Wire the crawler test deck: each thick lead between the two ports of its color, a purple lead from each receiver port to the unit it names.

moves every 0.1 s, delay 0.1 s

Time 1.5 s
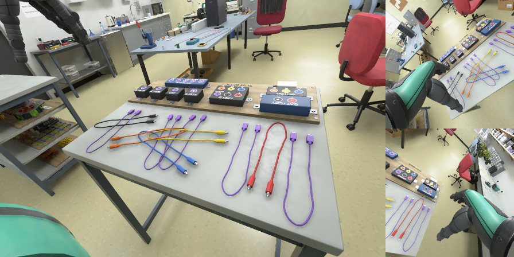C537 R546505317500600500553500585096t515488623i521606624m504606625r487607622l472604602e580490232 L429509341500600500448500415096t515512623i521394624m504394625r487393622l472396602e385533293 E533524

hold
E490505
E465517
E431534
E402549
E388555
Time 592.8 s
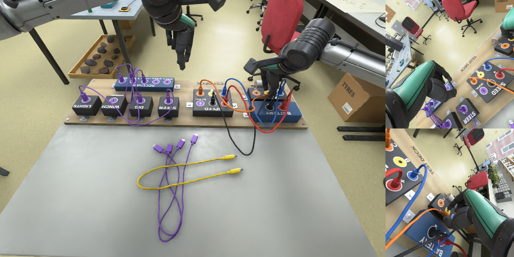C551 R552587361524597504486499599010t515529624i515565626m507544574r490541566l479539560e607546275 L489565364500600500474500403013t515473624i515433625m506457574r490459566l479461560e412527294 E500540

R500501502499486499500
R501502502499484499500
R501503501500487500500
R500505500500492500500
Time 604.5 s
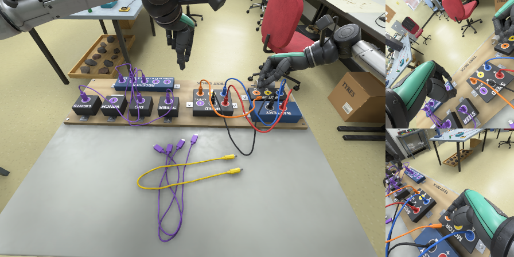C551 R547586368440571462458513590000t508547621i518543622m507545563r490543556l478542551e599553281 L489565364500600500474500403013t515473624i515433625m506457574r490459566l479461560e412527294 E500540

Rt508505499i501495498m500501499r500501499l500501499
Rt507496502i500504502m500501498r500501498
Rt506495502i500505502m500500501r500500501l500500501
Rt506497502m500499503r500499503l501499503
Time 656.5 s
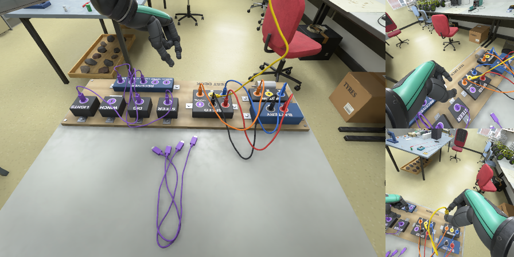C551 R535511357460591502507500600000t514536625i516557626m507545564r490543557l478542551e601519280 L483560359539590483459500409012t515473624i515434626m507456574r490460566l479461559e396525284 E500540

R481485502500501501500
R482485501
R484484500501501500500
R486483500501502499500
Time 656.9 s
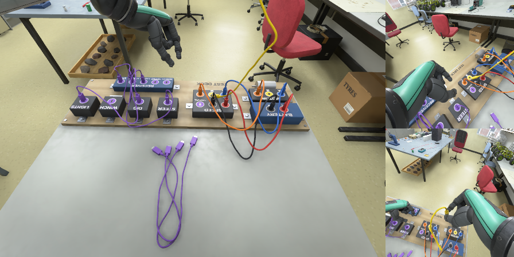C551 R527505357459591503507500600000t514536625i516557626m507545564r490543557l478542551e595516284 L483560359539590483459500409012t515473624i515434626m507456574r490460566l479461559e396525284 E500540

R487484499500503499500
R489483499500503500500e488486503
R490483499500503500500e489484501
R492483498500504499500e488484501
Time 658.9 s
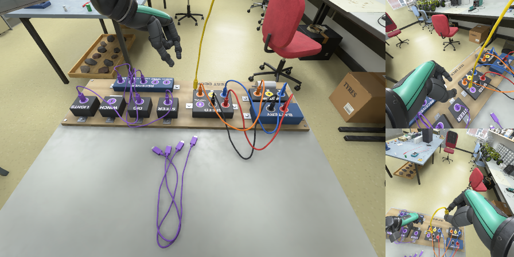C551 R516475354463593508519500598000t514536625i516557626m507545564r490543557l478542551e572493285 L483560359539590483459500409012t515473624i515434626m507456574r490460566l479461559e396526284 E500540

R499490499
hold
hold
hold
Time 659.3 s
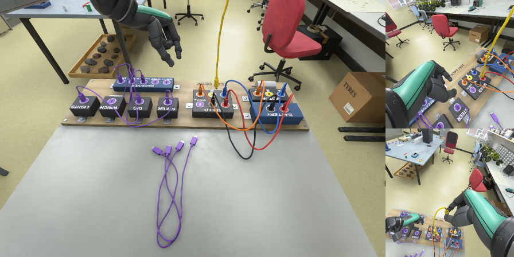C551 R515471354463593508519500598000t514536625i516557626m507545564r490543557l478542551e569490284 L483560359539590483459500409012t515473624i515434626m507456574r490460566l479461559e396525284 E500540

hold
hold
R500499499
hold
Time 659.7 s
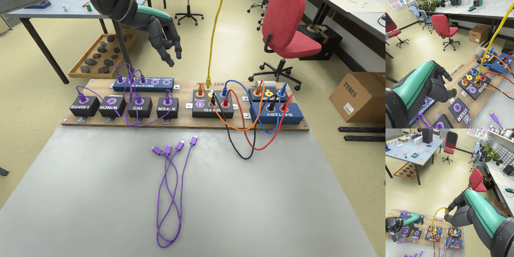C551 R515472354463593508519499598000t514536625i516557626m507545564r490543557l478542551e569490284 L483560359539590483459500409012t515473624i515434626m507456574r490460566l479461559e396526284 E500540

hold
hold
hold
hold
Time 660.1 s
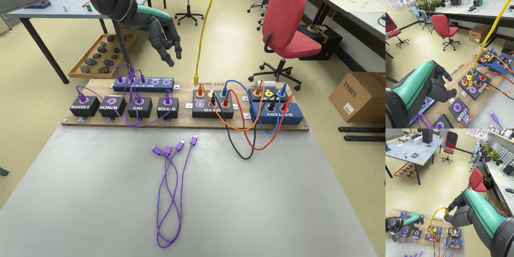C551 R515471354463593508519499598000t514536625i516557626m507545564r490543557l478542551e569490284 L483560359539590483459500409012t515473624i515434626m507456574r490460566l479461559e396526284 E500540

hold
hold
hold
hold
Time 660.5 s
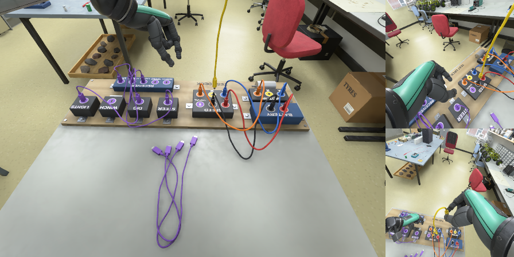C551 R515471354463593508519499598000t514536625i516557626m507545564r490543557l478542551e569490284 L483560359539590483459500409012t515473624i515434626m507456574r490460566l479461559e396526284 E500540

hold
hold
hold
hold
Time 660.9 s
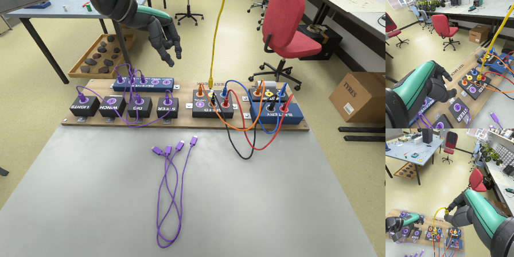C551 R515471354463593508519499598000t514536625i516557626m507545564r490543557l478542551e569490284 L483560359539590483459500409012t515473624i515434626m507456574r490460566l479461559e396526284 E500540

hold
hold
hold
hold
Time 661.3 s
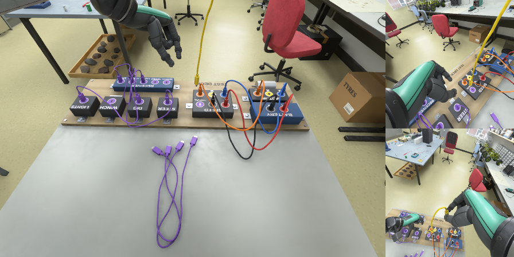C551 R515471354463593508519499598000t514536625i516557626m507545564r490543557l478542551e569490284 L483560359539590483459500409012t515473624i515434626m507456574r490460566l479461559e396526284 E500540

hold
hold
hold
hold
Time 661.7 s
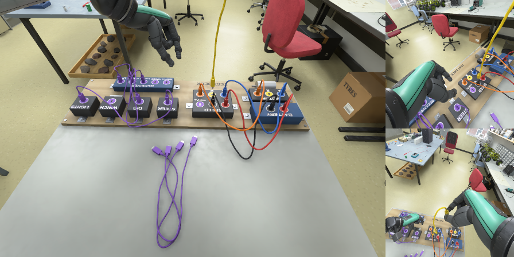C551 R515471354463593508519499598000t514536625i516557626m507545564r490543557l478542551e569490284 L483560359539590483459500409012t515473624i515434626m507456574r490460566l479461559e396526284 E500540

hold
hold
hold
hold
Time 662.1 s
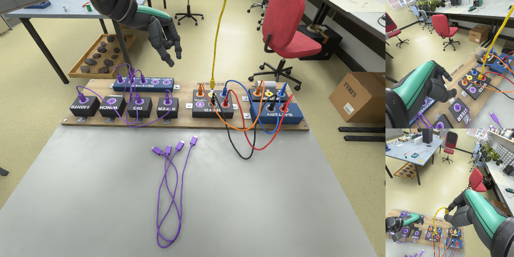C551 R515471354463593508519499598000t514536625i516557626m507545564r490543557l478542551e569490284 L483560359539590483459500409012t515473624i515434626m507456574r490460566l479461559e396526284 E500540

hold
hold
hold
hold
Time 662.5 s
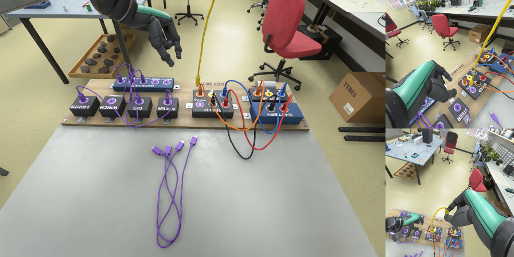C551 R515471354463593508519499598000t514536625i516557626m507545564r490543557l478542551e569490284 L483560359539590483459500409012t515473624i515434626m507456574r490460566l479461559e396526284 E500540

hold
hold
hold
hold
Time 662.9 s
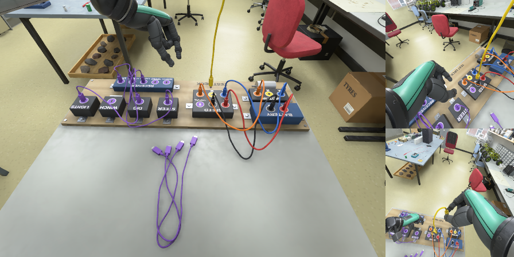C551 R515471354463593508519499598000t514536625i516557626m507545564r490543557l478542551e569490284 L483560359539590483459500409012t515473624i515434626m507456574r490460566l479461559e396526284 E500540

hold
hold
hold
hold
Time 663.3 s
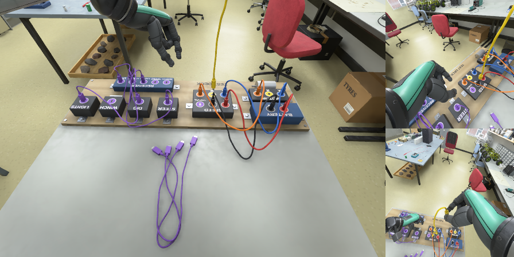C551 R515471354463593508519499598000t514536625i516557626m507545564r490543557l478542551e569490284 L483560359539590483459500409012t515473624i515434626m507456574r490460566l479461559e396526284 E500540

Rt503510497
hold
hold
hold
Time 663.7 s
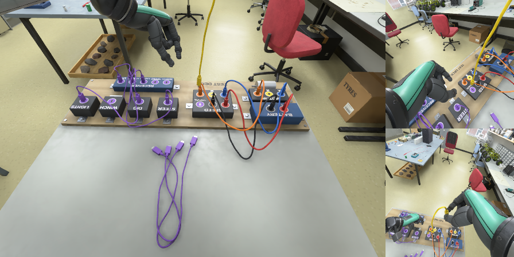C551 R515471354463593508519499598000t515536625i516557626m507545564r490543557l478542551e569490284 L483560359539590483459500409012t515473624i515434626m507456574r490460566l479461559e396526284 E500540

hold
hold
hold
hold
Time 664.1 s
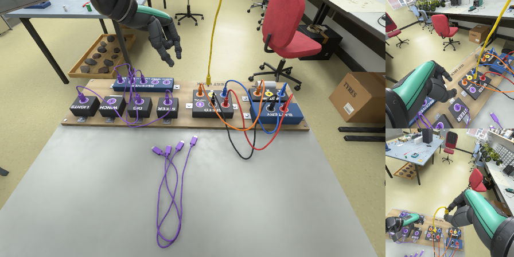C551 R515471354463593508519499598000t515536625i516557626m507545564r490543557l478542551e569490284 L483560359539590483459500409012t515473624i515434626m507456574r490460566l479461559e396526284 E500540

hold
hold
hold
Rt501510497
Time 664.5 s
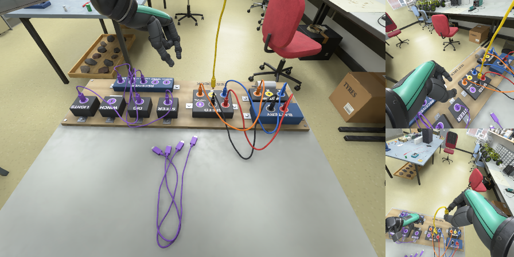C551 R515471354463593508519499598000t515536625i516557626m507545564r490543557l478542551e569490284 L483560359539590483459500409012t515473624i515434626m507456574r490460566l479461559e396526284 E500540

hold
hold
hold
hold
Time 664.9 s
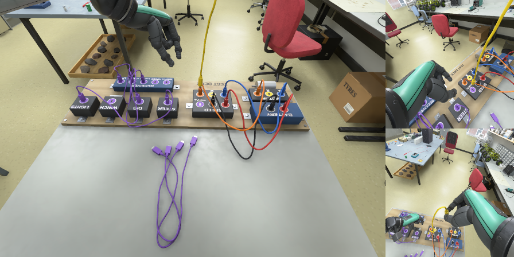C551 R515471354463593508519499598000t515536625i516557626m507545564r490543557l478542551e569490284 L483560359539590483459500409012t515473624i515434626m507456574r490460566l479461559e396526284 E500540

hold
hold
hold
hold
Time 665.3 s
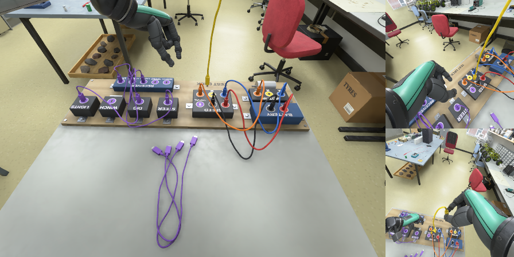C551 R515471354463593508519499598000t515536625i516557626m507545564r490543557l478542551e569490284 L483560359539590483459500409012t515473624i515434626m507456574r490460566l479461559e396526284 E500540

hold
hold
hold
hold
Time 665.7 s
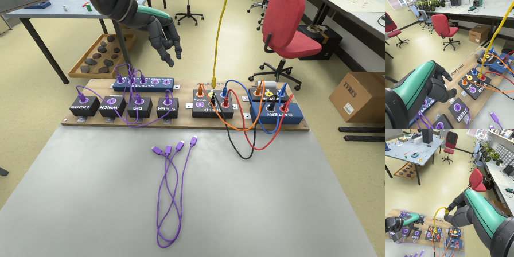C551 R515471354463593508519499598000t515536625i516557626m507545564r490543557l478542551e569490284 L483560359539590483459500409012t515473624i515434626m507456574r490460566l479461559e396526284 E500540

hold
hold
hold
hold
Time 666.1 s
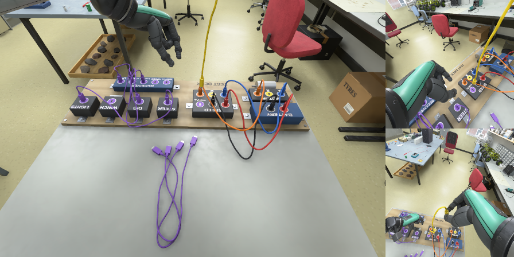C551 R515471354463593508519499598000t515536625i516557626m507545564r490543557l478542551e569490284 L483560359539590483459500409012t515473624i515434626m507456574r490460566l479461559e396526284 E500540

hold
hold
Rt500510497 L505503498
L512507496
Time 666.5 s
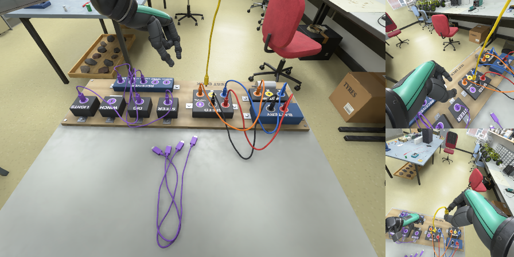C551 R515471354463593508519499598000t515536625i516557626m507545564r490543557l478542551e569490284 L483560359539590483459500409012t515473624i515434626m507456574r490460566l479461559e396526284 E500540

L520513494e507499505
L524517493e510499507
L526518492e510501507
L525517493e510502507
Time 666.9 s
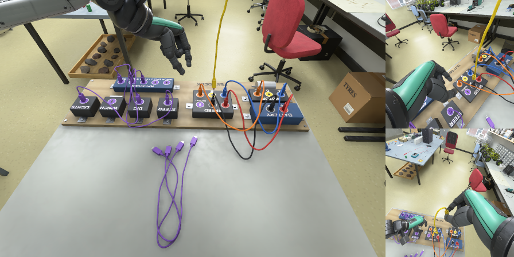C551 R515472354463593508519499598000t514536625i516557626m507545564r490543557l478542551e569491284 L491566356539590483459500409012t515473624i515434626m507456574r490460566l479461559e398526286 E500540

L519513495
L513509496
L507504497
hold
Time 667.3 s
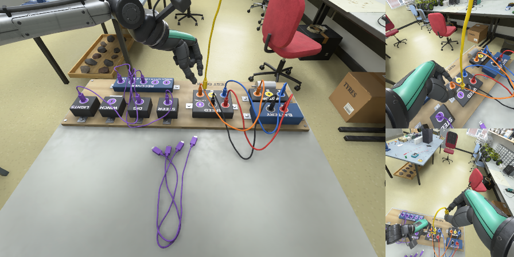C551 R515472354463593508519500598000t514536625i516557626m507545564r490543557l478542551e569490284 L498570354539590483459500409012t515473624i515434626m507456574r490460566l479461559e402526288 E500540

hold
hold
hold
hold
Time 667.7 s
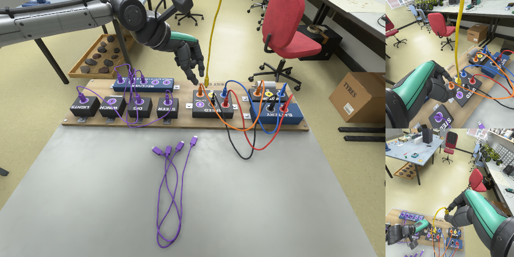C551 R515472354463593508519499598000t514536625i516557626m507545564r490543557l478542551e569490284 L498570354539590483459500409012t515473624i515434626m507456574r490460566l479461559e402526288 E500540

hold
hold
hold
hold
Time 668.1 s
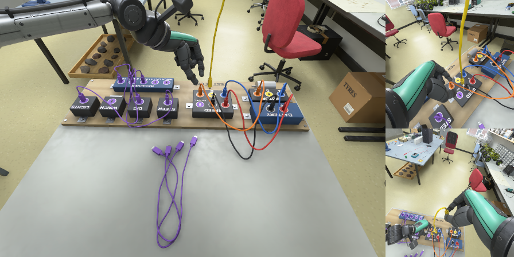C551 R515472354463593508519499598000t514536625i516557626m507545564r490543557l478542551e569490284 L498570354539590483459500409012t515473624i515434626m507456574r490460566l479461559e402526288 E500540

L502500499
L505500498
L509501496500500501500
L511501495
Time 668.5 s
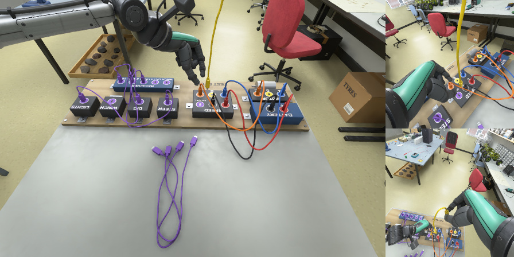C551 R515472354463593508519499598000t514536625i516557626m507545564r490543557l478542551e569490284 L500571354539590483459500409012t515473624i515434626m507456574r490460566l479461559e402526289 E500540

L512501494
L511501494
Rt503510497 L511501494
L512501495
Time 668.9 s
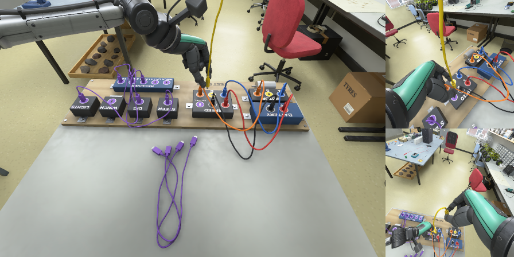C551 R515472354463593508519499598000t514536625i516557626m507545564r490543557l478542551e569490284 L504571352538591483459500409012t515473624i515434626m507456574r490460566l479461559e405526290 E500540

L512501495
L511501495
L509500495
L507500496
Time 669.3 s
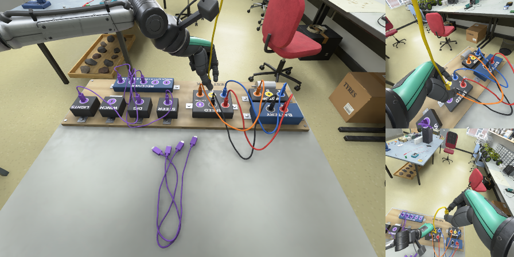C551 R515472354463593508519499598000t515536625i516557626m507545564r490543557l478542551e569490284 L509572350538591482459500409012t515473624i515434626m507456574r490460566l479461559e407526291 E500540

L504500498
L502500499
hold
hold
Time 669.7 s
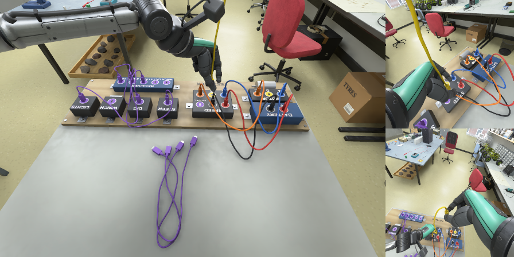C551 R515472354463593508519499598000t515536625i516557626m507545564r490543557l478542551e569490284 L510572349538591482459500409012t515473624i515434626m507456574r490460566l479461559e408525292 E500540

hold
L499500500
L498500500
L497500501
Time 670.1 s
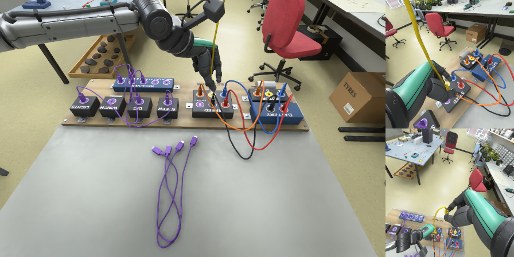C551 R515472354463593508519499598000t515536625i516557626m507545564r490543557l478542551e569490284 L510572349538591483459500409012t515473624i515434626m507456574r490460566l479461559e408525292 E500540

L497499501
L496499502
Rt501510497 L496499501
L496500501
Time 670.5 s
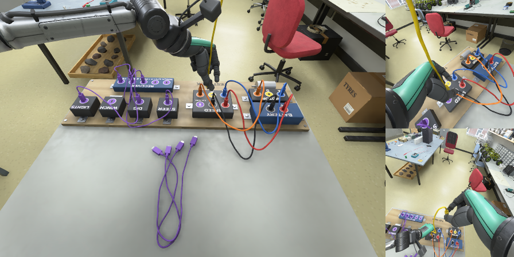C551 R515472354463593508519499598000t515536625i516557626m507545564r490543557l478542551e569490284 L509572350538591483459500409012t515473624i515434626m507456574r490460566l479461559e407526291 E500540

L496500501
L496500502
L496499502e499497499
L496499502
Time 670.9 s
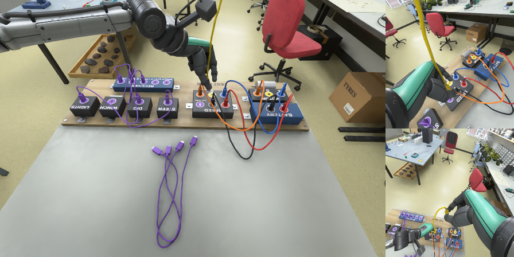C551 R515472354463593508519499598000t514536625i516557626m507545564r490543557l478542551e569490284 L507572350538591482459500409012t515473624i515434626m507456574r490460566l479461559e407526291 E500540

L496499501
L497500501
L497499501
hold
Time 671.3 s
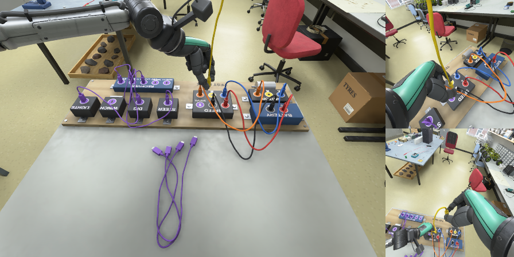C551 R515472354463593508519499598000t514536625i516557626m507545564r490543557l478542551e569491284 L506572351538591483459500409012t515473624i515434626m507456574r490460566l479461559e406526291 E500540

L499500500
L500500500
hold
hold
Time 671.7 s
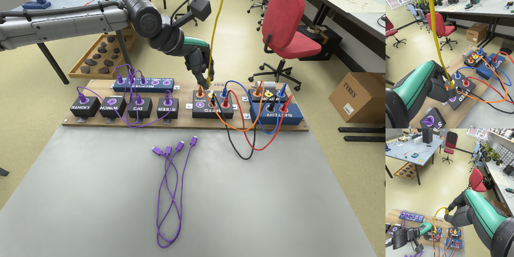C551 R515472354463593508519499598000t514536625i516557626m507545564r490543557l478542551e569491284 L505572351538591483459500409012t515473624i515434626m507456574r490460566l479461559e406526291 E500540

hold
hold
L500498498t500496500i500504500
L499497498t500495500i500505500
L499497498t500495500i500506500
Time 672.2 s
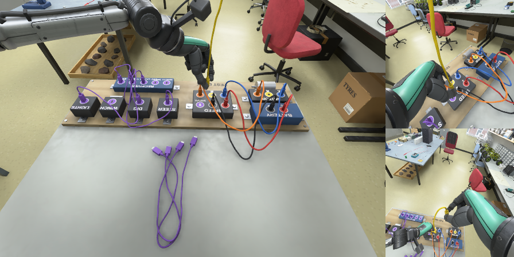C551 R515472354463593508519499598000t514536625i516557626m507545564r490543557l478542551e569491284 L505572352538591483459500409012t515473624i515434626m507456574r490460566l479461559e406526291 E500540

Lt500495500i501506500
Lt500496500i501506500
Lt500496500i501506500
Lt500498499i500504499
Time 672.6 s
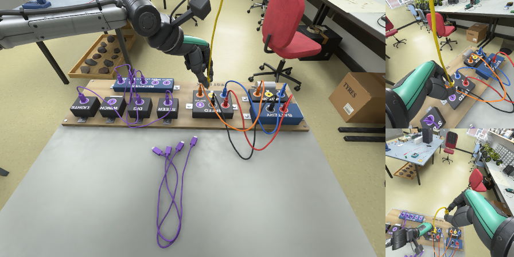C551 R515472354463593508519499598000t514536625i516557626m507545564r490543557l478542551e569491284 L505571351538591483459500409002t515466625i516442626m507456574r490460566l479461559e405526290 E500540

Lt500491497i501510496m500500499r500500498l500500499
Lt501484494i502515493m500500497r500500497l501500497
Lt502482494i503516493
Lt502482494m500500497r500500497l501499497
